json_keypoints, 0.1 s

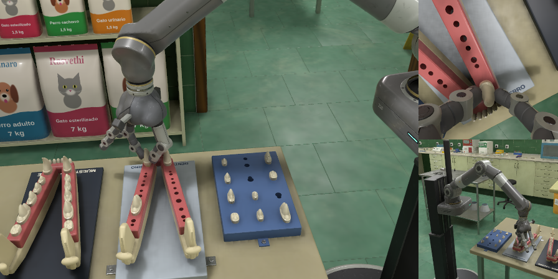R 693 -170 1049, 2 0 -100, 71 -70 1, 13, tips 0 -19 176, 30 110 169, 0 17 178, -30 111 169. Base. Camera 762 763 1754, -19 -79 -59, -97 25 -2
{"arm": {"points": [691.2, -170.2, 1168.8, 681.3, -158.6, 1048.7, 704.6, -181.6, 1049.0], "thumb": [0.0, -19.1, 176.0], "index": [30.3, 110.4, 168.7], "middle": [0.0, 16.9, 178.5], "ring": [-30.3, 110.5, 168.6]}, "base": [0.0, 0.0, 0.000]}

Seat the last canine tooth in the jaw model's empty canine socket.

{"arm": {"points": [691.4, -170.2, 1162.7, 685.7, -162.9, 1042.6, 700.3, -177.3, 1042.8], "thumb": [0.0, -13.5, 174.7], "index": [30.3, 111.2, 167.4], "middle": [0.0, 7.8, 174.5], "ring": [-30.3, 111.3, 167.4]}, "base": [-0.1, 0.0, 0.000]}
